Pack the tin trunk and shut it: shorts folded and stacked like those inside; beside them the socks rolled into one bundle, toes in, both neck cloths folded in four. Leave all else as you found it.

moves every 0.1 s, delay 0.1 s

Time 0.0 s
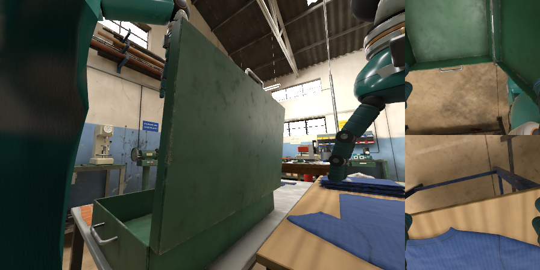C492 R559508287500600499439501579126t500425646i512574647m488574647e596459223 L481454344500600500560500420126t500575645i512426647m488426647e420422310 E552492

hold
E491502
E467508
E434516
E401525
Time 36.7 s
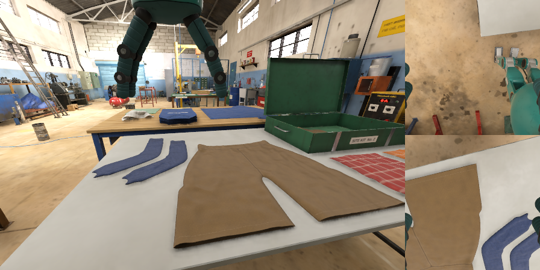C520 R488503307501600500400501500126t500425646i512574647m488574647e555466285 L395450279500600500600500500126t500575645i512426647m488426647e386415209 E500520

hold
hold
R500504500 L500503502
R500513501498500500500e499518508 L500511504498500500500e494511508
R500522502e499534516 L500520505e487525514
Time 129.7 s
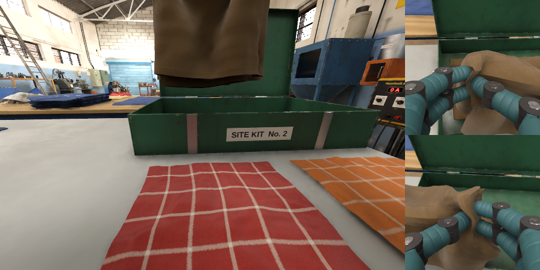C520 R522446344486563576598498519002t500490643i512508644m488509645e597443291 L475446344514564576599491490000t500506642i512491645m488492644e399437287 E500520

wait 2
R500500500 L500500500
R500501504 L500501504
R500502508501500500500 L500502508501500500500
R500503513502500500500 L500503513502500500500
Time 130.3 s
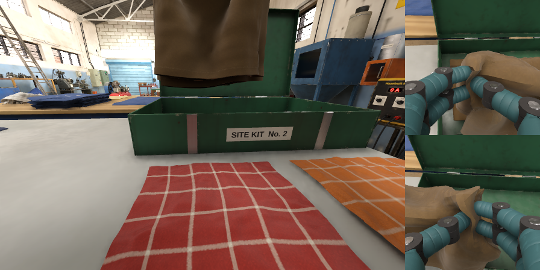C520 R522446345486563576598498519002t500490643i512508644m488509645e596443291 L475446345514564576599491489000t500506642i512491645m488492644e399437287 E500520

R500504517502500500500 L500504517502500500500
R500504518502500500500 L500505518502500500500
R500504518502500500500 L499504518502500500500
R500504518502500500500 L499504519503500500500
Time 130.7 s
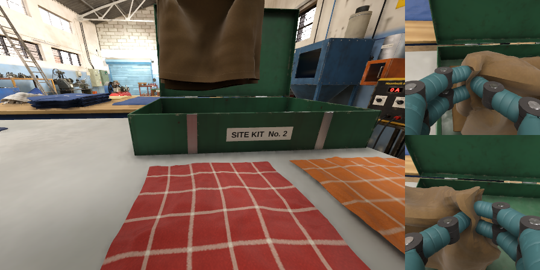C520 R522448352486561578598497519002t500490643i512508644m488509645e596445292 L475448352514562578599491489000t500506642i512491645m488492644e400439288 E500520

R501504518503500500500 L500504519
R501504518 L500504518502500500500
R500505518502500500500 L500504518503500500500
R500505518502500500500 L500505518503500500500
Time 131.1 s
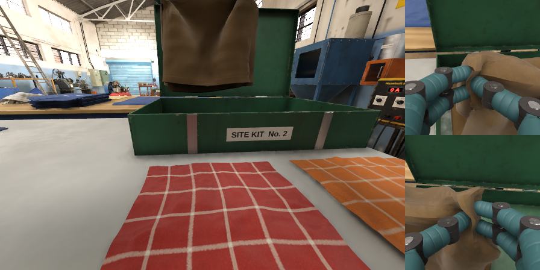C520 R523450360486559580598497519002t500490643i512508644m488509645e595448293 L475450360514559580599492489000t500506642i512491645m488492644e401441290 E500520

R500504518503500500500e498504502 L500505518502500500500
R501503519e498502502 L500504518502500500500
R500504518502500501500e498502502 L500504518503500500500
R500504518503500501500 L500504518
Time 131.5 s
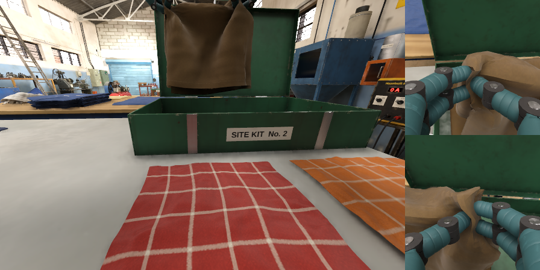C520 R523452368486556581598496519002t500490643i512508645m488509645e594450294 L475452368514556581599492489000t500506642i512491645m488492644e403444292 E500520

R500504518 L500505518502500500500
R500505518502500500500 L500504518503500500500
R500506518502500500500 L500505518
R500506517502500500500 L499505518502500500500
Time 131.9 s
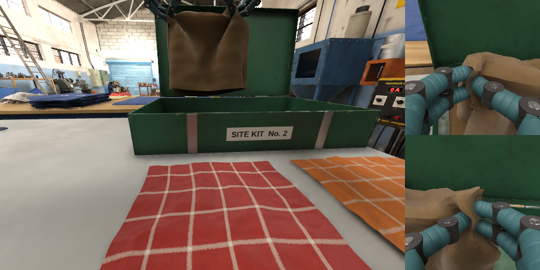C520 R522454376486554583598496519002t500490643i512508645m488509645e592451296 L475454376514554583599493489000t500506642i512491645m488492644e405446294 E500520

R501506517502500500500 L500506517502500500500
R500506517 L500507517
R500507517501500500500 L500507517501500500500
R500508517 L500508517
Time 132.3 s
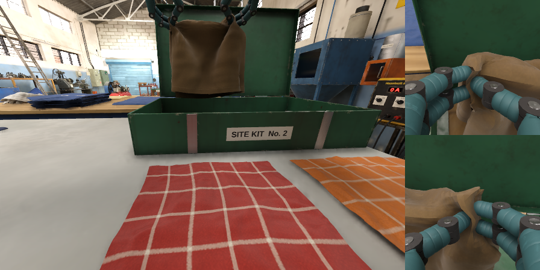C520 R523456384486552584598496519002t500490643i512508645m488509645e589454297 L475456384514552584599493489000t500506642i512491645m488492644e407448296 E500520

R500508517501500500500 L500508517501500500500
R501507517502500500500 L499507517502500500500
R500508517e495503502 L500508516
R500508517e494501502 L500509516
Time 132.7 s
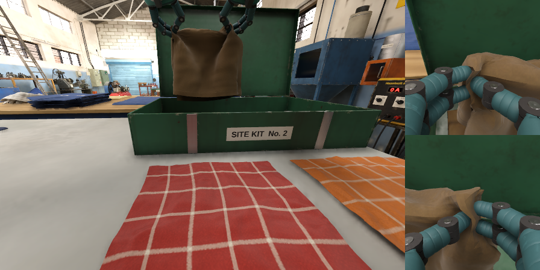C520 R523460392486551585598495519002t500490643i512509645m488509645e587456299 L475460392514551585599493488000t500506642i512491645m488492644e410451297 E500520

R500508516501500500500 L500508517501500500500
R500509515 L500508516
R500510515 L500510514
R500511513 L500511512
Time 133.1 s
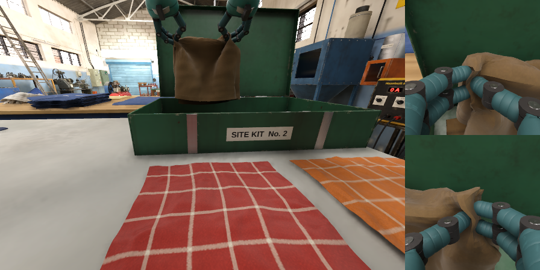C520 R523464399486550585598495519002t500490643i512509645m488509645e583458300 L475464399514550585599493488000t500506642i512491645m488492644e414453299 E500520

R500513510 L500512511500500500500
R500514507498500500500 L499514508498500500500
R500514505496500500500 L500515504496500500500
R500514501495500500500 L500515500495500500500
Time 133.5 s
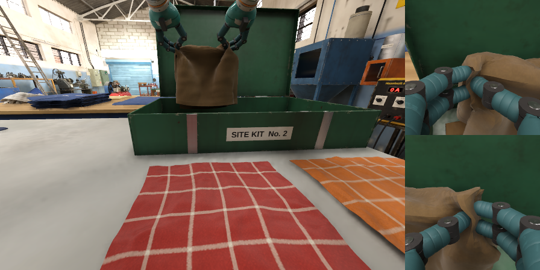C520 R523470403486552584598495520002t500490643i512509645m488509645e580460301 L475470403514552584599493488000t500506642i512491645m488492644e417456300 E500520

R500515497495500500500 L500515497495500500500
R500515494495501500500 L500515494495500500500
R500515491495500500500 L500514492495500500500
R500514489494500500500 L500513489494500500500
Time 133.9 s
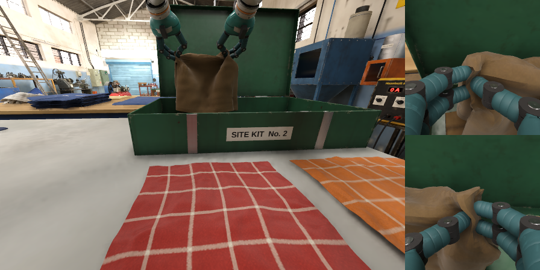C520 R522477401486558580598497519002t500490643i512508645m488509645e579462302 L475477401514558580599492489000t500506642i512491645m488492644e418457301 E500520

R501513488494500500500e506499498 L500513488494500500500
R500511487494500500500 L500513487494500500500
R500512486494500500500 L500513486494500500500
R499512486494500500500 L500512486494500500500
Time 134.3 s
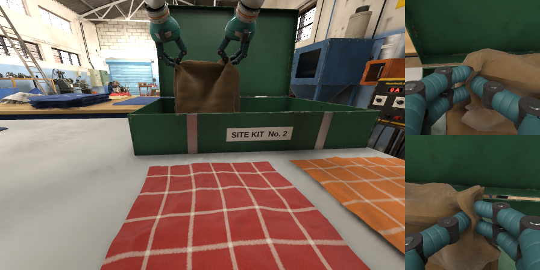C520 R523483396486565575598499520002t500490643i512508644m488509645e582463301 L475483396514565575599491490000t500506642i512491645m488492645e416459300 E500520

R500512486494501500500 L500512486494500500500
R500512486493501499500 L500512486493500500500
R500513486493500499500 L500512486493499501500
R500512486493500500500 L500511486494499501500
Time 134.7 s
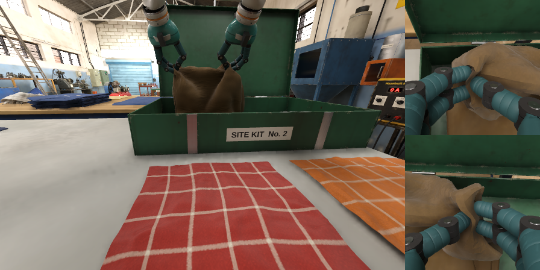C520 R522488390487572568598500519002t500490643i512508644m488509645e583464301 L475488390513572568599490491000t500506642i512491645m488492645e414460300 E500520

R500511487494501500500 L500511486494500500500
R500509489495500500500 L500509489494500500500
R500507492496500500500 L500507492496500500500
L501504496498500500500
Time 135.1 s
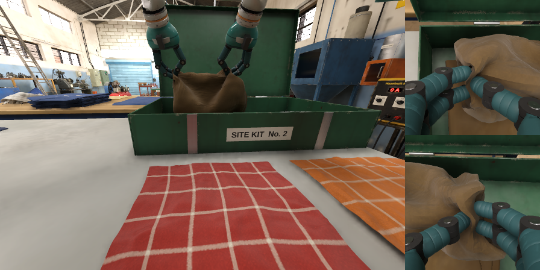C520 R523493384487577562598501519002t500490643i512508644m488509645e584466300 L475493384512578562599490492000t500506642i512491645m488492645e413460300 E500520

R499501498 L500501499
hold
R500500500
hold
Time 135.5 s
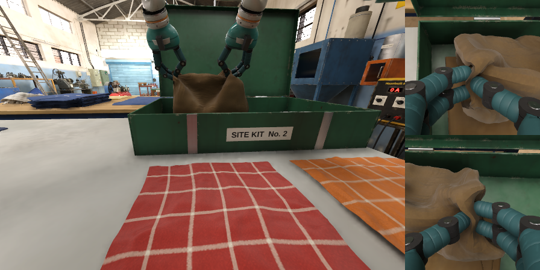C520 R522494384487578561598501518002t500490643i512508644m488509645e585466300 L475494384512578561599490492000t500506642i512491645m488492645e413461299 E500520

hold
hold
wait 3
R500499499 L500500499
R500499496499500500500 L500500496499500500500
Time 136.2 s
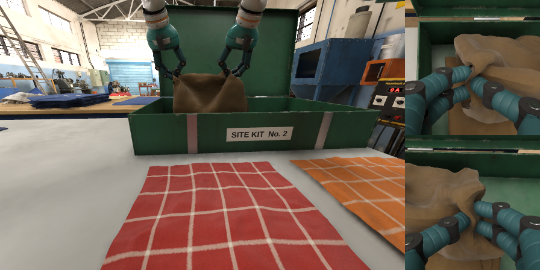C520 R523494384487578561598501518002t500490643i512508644m488509645e585466300 L475494384512578561599490492000t500506642i512491645m488492645e413461299 E500520

R500499492498500499500 L500500492e497495499
R500500488498500499500 L500499487498500501500
R500500484497501500500 L500499484497500501500
R501500482496501500500 L500500482496499500500
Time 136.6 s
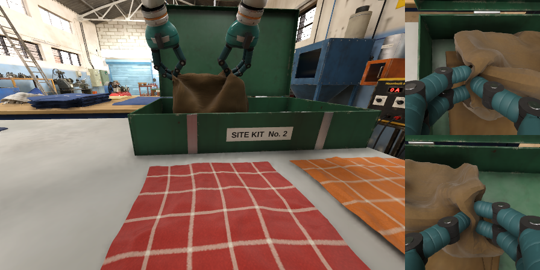C520 R522494380488580559598501518002t500490643i512508644m488509645e585466300 L475494380512580559599491493000t500506642i512491645m488492645e411459299 E500520

R501499482496500499500e507495497 L500500482496499500500
R500500482497500499500 L500501483496500501500
R499501483497500500500 L500501483497500501500
R500503483496500500500 L500502483497499500500
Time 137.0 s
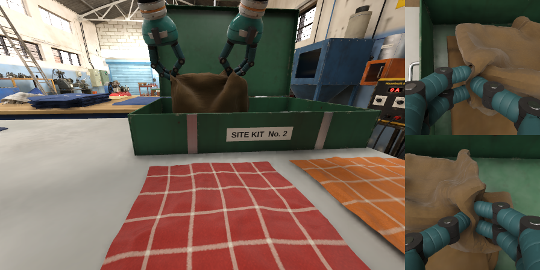C520 R523494372489583555598501518002t500490643i512508644m488509645e588465299 L475494372511583555599491494000t500506642i512491645m488492645e409458298 E500520

R500503484496501499500 L500504484496499500500
R500504484496501499500 L500505484496500501500
R500506484497500500500 L500506484497500501500
R500507484497500500500 L500507484497500501500
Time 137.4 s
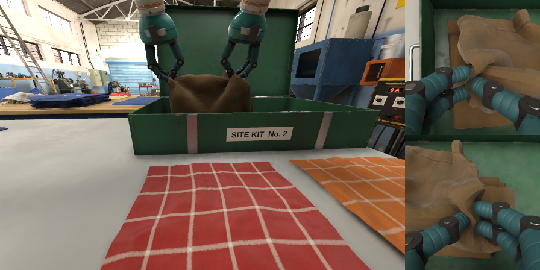C520 R523496365490586551599501517002t500490643i512508644m488509645e590465298 L475496365510585551600492495000t500506642i512491645m488492645e407458297 E500520

R500508485496500499500 L501508485496500501500
R500507488497500499500 L500507488
R500505492498501499500 L500505492498499500500
R500502496 L500502496
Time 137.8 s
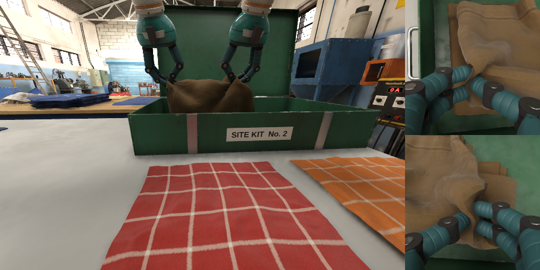C520 R523499359491588547599501517002t500490643i512508644m488509645e592466297 L475499359509588548600492495000t500506642i512491645m488492645e405459296 E500520

R499500498499500500500
hold
hold
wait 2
R500502498499500500500 L500502498499500500500
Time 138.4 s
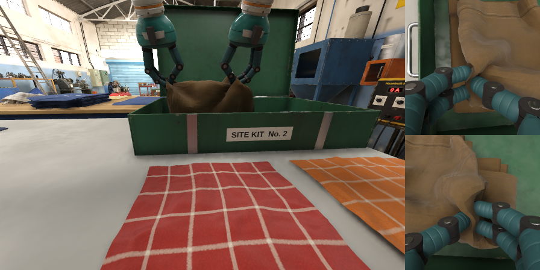C520 R523499358491588546599501516002t500490643i512508644m488509645e592467297 L475499358509588547600492496000t500506642i512491645m488492645e405459296 E500520

R500505496498500500500 L500505495497500501500
R500508493496500499500 L500508493495500501500
R500510491494500499500e500499500 L500510491495500501500
R500512490494501499500 L500511490494499501500
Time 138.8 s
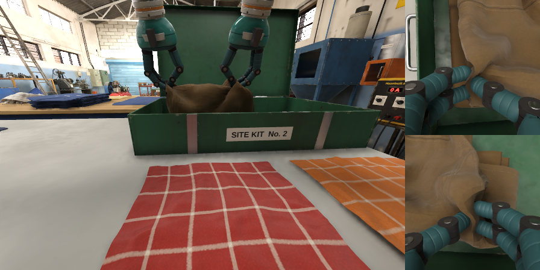C520 R522502356492590543599501516002t500490643i512508644m488509645e592467297 L475502356508590542600493497000t500506642i512491645m488492645e405460296 E500520

R500511491494501499500 L500511490494499501500
R500512491494500499500 L500512491494500501500
R500512492494500499500 L500513492494500501500
R500512491493500499500 L500512492493499501500
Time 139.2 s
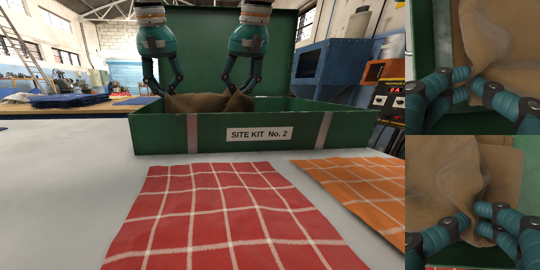C520 R523507352494594535599501515002t500490643i512508644m488509645e591468297 L475507352506594535600494498000t500506642i512491645m488492645e406461297 E500520

R500513492493501499500 L500512492493499501500
R500513493493501498500 L500513493493500501500
R499513494493500498500 L500513494493500502500
R499513495493500499500 L500513495493500502500
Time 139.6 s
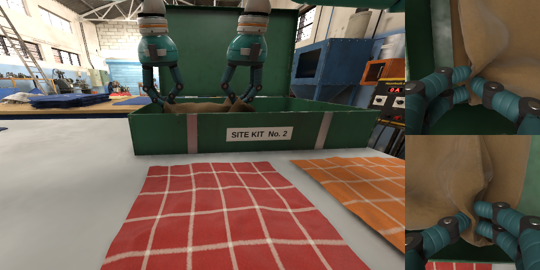C520 R523513348496597525599500514002t500490643i512508644m488509645e589470298 L475513348504597525600496499000t500506642i512491645m488492645e407464298 E500520

R500514495493500499500 L501514495494500501500
R500515496494500498500 L500515496494499501500
R500515496495501498500 L500514496495499501500
R500515496496501499500 L500515496496500501500
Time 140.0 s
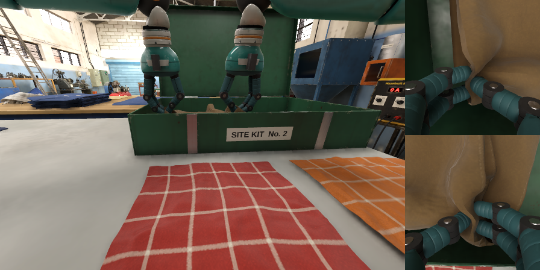C520 R523519346498599516599499514001t500490643i512508644m488509645e587473299 L475519346502599516600498500000t500506642i512491645m488492645e410466299 E500520

R500514497497500499500 L500514497497500501500
R500511499497500499500 L501512498497500501500
R500508499 L500508499498500501500
R500505499 L500505500
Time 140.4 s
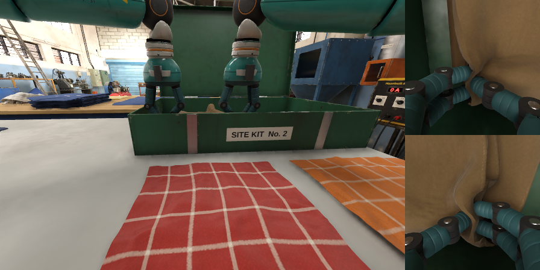C520 R523525345500599511599499514001t500490643i512508644m488509645e586476299 L476525345500599511600500500000t500506642i512491645m488492644e411469299 E500520

hold
hold
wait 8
R500503500 L500503500
R500505500t500521488i500483492m500483492 L500505500t500480488i500518491m500516492
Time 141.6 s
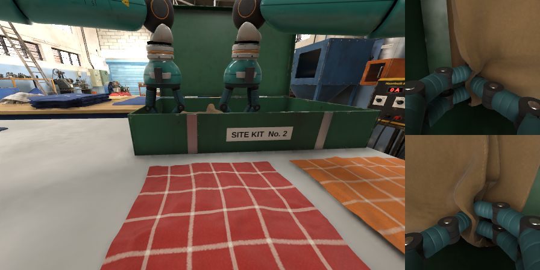C520 R523525345500599511599499514001t500490643i512508644m488509645e586476299 L476525345500599511600500500000t500506642i512491645m488492644e412470299 E500520

R501505500t500519490i500485493m500485493 L501505500t500486493i500513494m500512495
R502503500t500517491i500486494m500486494 Lt500488494i500511495m500510496
R503501500t500512494i500491496m500490496 L501501500t500493497i500508497m500506498
R503500500t500501500i500501500m500500499 L502501500t500503501i500499500m500498500
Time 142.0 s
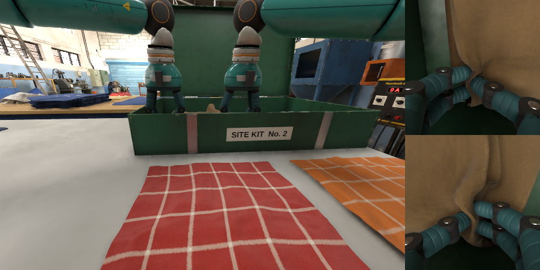C520 R523527345500599511599499514002t500490643i512509645m488509645e586477299 L476527345500599511600500500000t500506643i512491645m488492645e412470299 E500520

R503499501t500493502i500507501m500506501 L502500500t500510502i500493501m500493501
R504500501t500491503i500509502m500509502 Lt500511503m500493502
R503499500t500489502i500510501m500510501 L501499500t500513502i500491501m500491501
R503499500i500506501m500506501 L502499500t500508502i500495501m500494501
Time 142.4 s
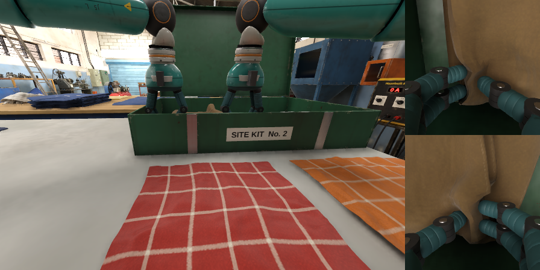C520 R525527345500599511599499513015t500483645i512516646m488516646e587477299 L476527345500599511600500500013t500515645i512485646m488485646e412470300 E500520

R503495500i500504500m500504500 L502495500t500508500i500495500m500494500
R502491500501500500500t500498500i500503500m500503500e503492500 L501491500501500500500t500507500i500496500m500496500
R502483500502500500500 L500484500502500500500t500506500
R502478500503500500500t500498500i500502500m500502500 L500479501503500500500t500503500i500497500m500498500
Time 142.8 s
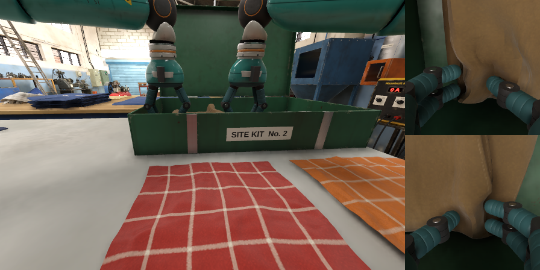C520 R526524345500599512599499514027t500477646i512521646m488521647e588475298 L477524345500599511600500500029t500525645i512479646m488479647e413469300 E500520

R503475501504500500500 L500475502504500500500t500499500
R502475503505500500500t500498500i500502500m500502500 L500475502504500500500t500499500i500498500m500498500
R503475505507500500500 L499475505507500500500i500498500m500498500
R504475507509500500500t500498500i500503500m500503500 L498475507509500500500t500501500i500497500m500497500
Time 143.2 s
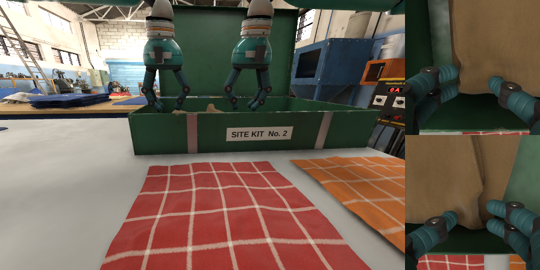C520 R527513346500598518599498513031t500475646i512523646m488523647e590470298 L477513346500598518600500500031t500526645i512477646m488477647e412464300 E500520

R504476510510500500500t500498500 L498476509510500500500i500498500
R504477511511500500500t500497500i500503500m500503500 L499476511511500500500t500502500i500497500m500497500
R505477511511500500500 L498477512511500500500t500502500
R505477511511500500500t500497500i500503500m500503500e507488496 L498477512511500500500t500503500i500497500m500497500
